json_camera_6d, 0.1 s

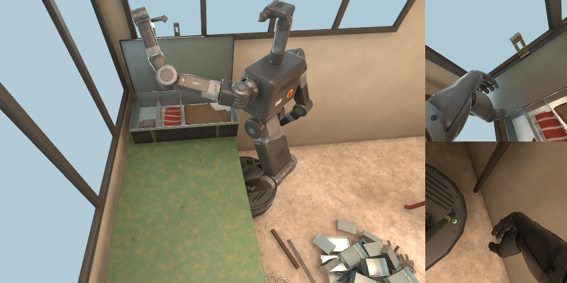R 452 -24 1893, 25 72 65, -65 -38 66, 16, tips 15 31 125, 21 62 126, 4 62 125, -13 62 122, -27 65 110. L -323 -545 1239, -1 54 84, 14 83 -53, 51, tips 15 -14 124, 21 -80 125, 4 -80 125, -13 -81 122, -27 -83 109. Base. Camera 1933, 0 -64 -77
{"right": {"position": [0.452, -0.024, 1.893], "rotation": [-0.721, 0.584, -0.373, -0.647, -0.375, 0.664], "gripper": 0.016, "thumb": [0.015, 0.031, 0.125], "index": [0.021, 0.062, 0.126], "middle": [0.004, 0.062, 0.125], "ring": [-0.013, 0.062, 0.122], "little": [-0.027, 0.065, 0.110]}, "left": {"position": [-0.323, -0.545, 1.239], "rotation": [0.990, -0.111, 0.083, 0.139, 0.834, -0.534], "gripper": 0.051, "thumb": [0.015, -0.014, 0.124], "index": [0.021, -0.080, 0.125], "middle": [0.004, -0.080, 0.125], "ring": [-0.013, -0.081, 0.122], "little": [-0.027, -0.083, 0.109]}, "base": [0.000, 0.000, 0.000]}

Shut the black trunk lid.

{"right": {"position": [0.452, -0.024, 1.893], "rotation": [-0.721, 0.585, -0.372, -0.647, -0.375, 0.664], "gripper": 0.016, "thumb": [0.015, 0.031, 0.124], "index": [0.021, 0.062, 0.125], "middle": [0.004, 0.063, 0.125], "ring": [-0.013, 0.062, 0.122], "little": [-0.027, 0.064, 0.110]}, "left": {"position": [-0.313, -0.579, 1.246], "rotation": [0.993, -0.095, 0.076, 0.121, 0.840, -0.529], "gripper": 0.052, "thumb": [0.015, -0.013, 0.124], "index": [0.021, -0.081, 0.125], "middle": [0.004, -0.080, 0.125], "ring": [-0.013, -0.081, 0.122], "little": [-0.027, -0.083, 0.109]}, "base": [0.000, 0.000, 0.000]}
